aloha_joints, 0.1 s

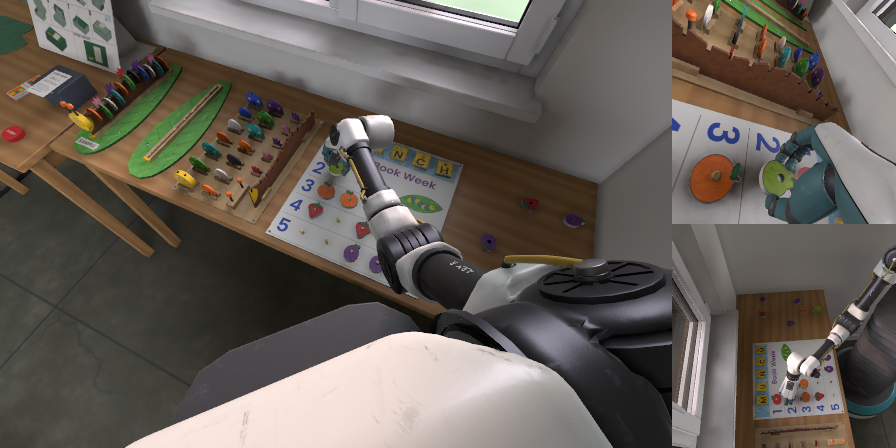R joints 29 5 64 20 -59 -26, 594 -241 803, 0 -1 -100, 94 34 0, 35, tips 15 21 124, 24 73 125, 6 71 125, -10 43 56, -22 42 51. Torso joints 411. Base. Camera 58 -27 1497, 46 -18 -87, -36 -93 0
[0.513, 0.093, 1.116, 0.341, -1.030, -0.456, 0.37, 0.015, 0.021, 0.124, 0.024, 0.073, 0.125, 0.006, 0.071, 0.125, -0.010, 0.043, 0.056, -0.022, 0.042, 0.051, 0.411, 0.000, 0.000, 0.000]

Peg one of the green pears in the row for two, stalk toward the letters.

[0.514, 0.091, 1.097, 0.343, -1.012, -0.462, 0.21, 0.016, 0.037, 0.121, 0.023, 0.064, 0.124, 0.006, 0.063, 0.123, -0.010, 0.043, 0.055, -0.021, 0.042, 0.051, 0.411, 0.000, 0.000, 0.000]
